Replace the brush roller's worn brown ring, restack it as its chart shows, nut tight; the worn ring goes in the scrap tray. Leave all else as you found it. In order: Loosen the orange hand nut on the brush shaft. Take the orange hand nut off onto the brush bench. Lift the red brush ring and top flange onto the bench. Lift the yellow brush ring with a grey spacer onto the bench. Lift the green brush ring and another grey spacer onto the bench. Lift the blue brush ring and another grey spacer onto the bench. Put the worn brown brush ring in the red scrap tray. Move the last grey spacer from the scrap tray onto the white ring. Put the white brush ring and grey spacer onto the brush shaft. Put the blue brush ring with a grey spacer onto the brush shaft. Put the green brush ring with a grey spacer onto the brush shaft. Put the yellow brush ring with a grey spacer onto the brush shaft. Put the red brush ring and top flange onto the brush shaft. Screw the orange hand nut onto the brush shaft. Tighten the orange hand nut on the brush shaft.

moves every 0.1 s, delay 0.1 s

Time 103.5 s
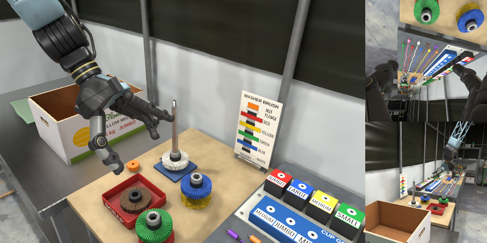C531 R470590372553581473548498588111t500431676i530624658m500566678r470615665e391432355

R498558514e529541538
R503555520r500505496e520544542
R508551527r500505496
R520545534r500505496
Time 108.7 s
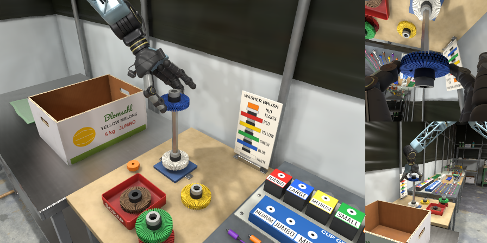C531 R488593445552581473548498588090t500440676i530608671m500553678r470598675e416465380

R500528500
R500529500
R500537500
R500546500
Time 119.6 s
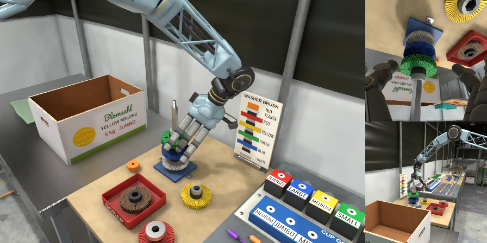C531 R503622431458589516463499407112t500429677i530617664m500565678r470618662e454494366

R510534457493482479500t500502499i500506495r500504496
R502540459495481478500r500502498
R499540461496482478500t500502500
R499533469497486482500t500501500
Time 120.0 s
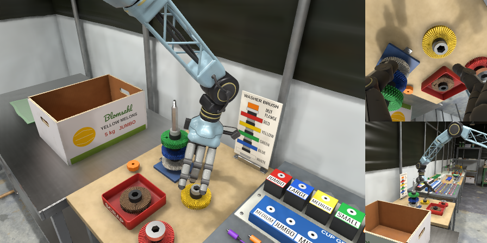C531 R508637413485599501489499401111t500431676i530625657m500566678r470624657e448488370

R499523479499490488500t500501500
R500511489499495493500
R499503496
hold
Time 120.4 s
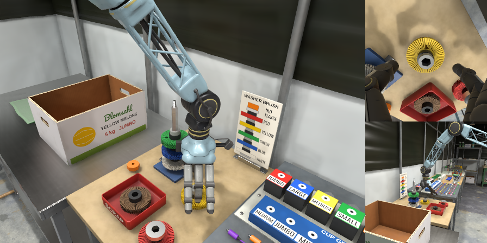C531 R508645405500600498502498400110t500432676i530625657m500566678r470624657e444485372

hold
R501510499
R501520499t500501500m500499500
R500526500t500505500m500495500e510519501
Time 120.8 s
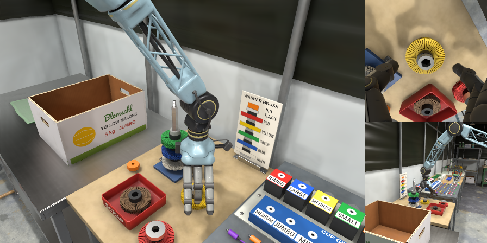C531 R508648405500600498501498400110t500432676i530625657m500566678r470624657e443487373

R500526500500501500500t500508500m500492500
R501521499t500511500m500489500
R500515500t500509500m500489500
R499507500t500507500m500495500
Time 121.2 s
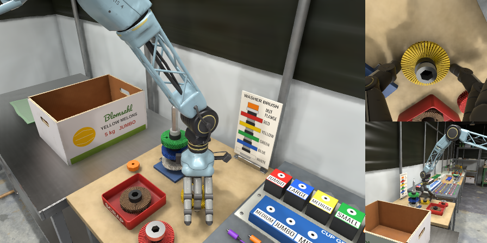C531 R508659405500600498501498400093t500440676i530625657m500557678r470624657e447496375

Rt500498500m500494500
R500502499t500506501i500495504m500482499r500495504
Rt500514500i500493506m500470497r500493506
R500500500t500518500i500493506m500470496r500492506
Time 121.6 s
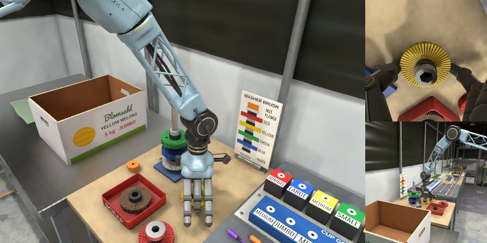C531 R508659405500600498500498400091t500439676i530621660m500554678r470621660e448496374

R500492501t500523498i500492506m500467494r500492506
R500480501t500524498i500492506r500492506
R500462500i500492506m500468495r500492505
R499448501500499500500t500522499i500492505r500492505
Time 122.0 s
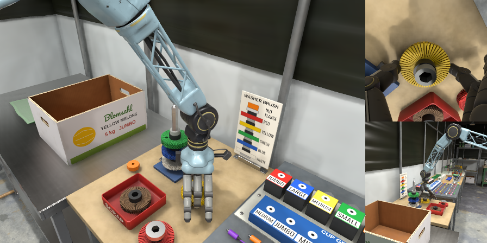C531 R508650405500600498500498400090t500440676i530612667m500553678r470611667e445489373

R499441505i500492505r500492505
R497440510500498501500i500493504r500492505
R496441516500497501500i500493504r500492504
R495442520499496501500i500494503r500492504
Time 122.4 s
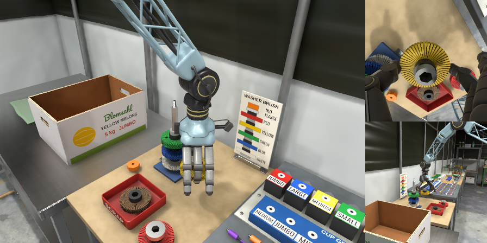C531 R507628408500600499503499400090t500440676i530604672m500553678r470603672e439476371

R494443524499495500500i500495502r500493504
R494443525500494500500e482476494
R494444525500493501500i500496502e485478492
R494445525500491501500
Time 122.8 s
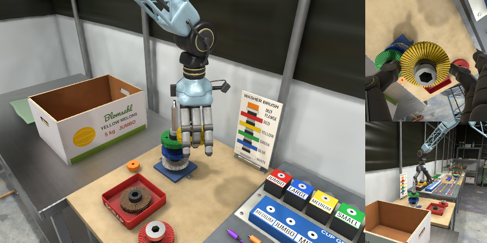C531 R505603418501600498511498401090t500440676i530598675m500553678r470595676e429463369

R490451529500488500500
R484460532499485500500
R478475535500482500500
R475491535500480500500
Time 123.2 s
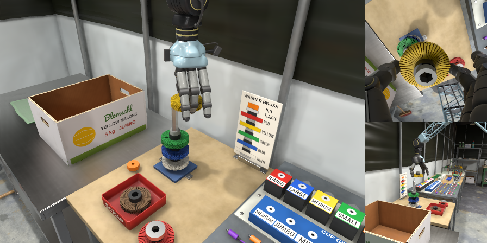C531 R498582433501600498534498406090t500440676i530595676m500553678r470595677e421456368

R477502529500484501500
R484505521500489501500
R491504511
hold
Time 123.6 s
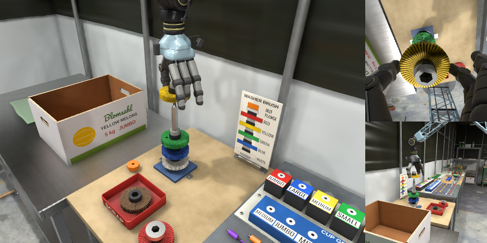C531 R490584443501600498550498414090t500440676i530595676m500553678r470595677e419458371

R500500500501500500500
R501500499
hold
R500500499
